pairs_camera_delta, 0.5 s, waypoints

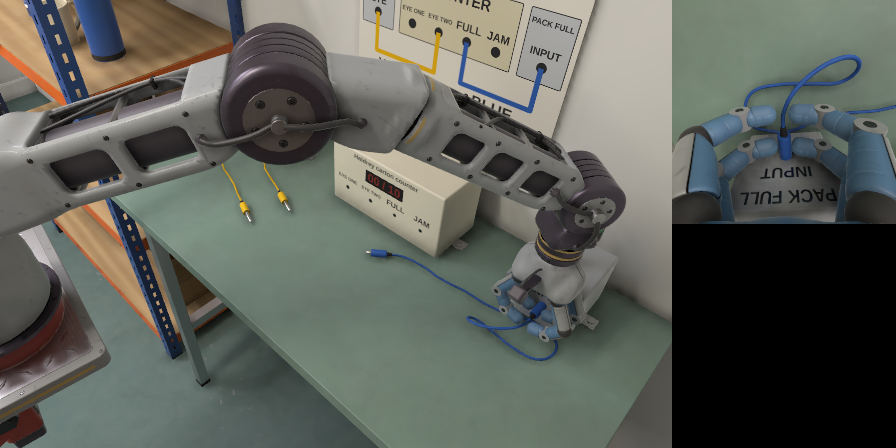R 295 146 799, 0 74 68, -67 -50 54, 10, tips 18 -14 130, 18 12 130, -18 15 130, -18 -14 131. Camera 693, -1 -74 -68

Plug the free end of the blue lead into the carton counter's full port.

position x=-43 y=-42 z=-1 rotation rx=-0.1 ry=-5.9 rz=-5.6 grip=+21 thumb thumb_x=+0 thumb_y=-10 thumb_z=+1 index index_x=+0 index_y=+12 index_z=+0 middle middle_x=+0 middle_y=+9 middle_z=+0 ring ring_x=+0 ring_y=-8 ring_z=+0
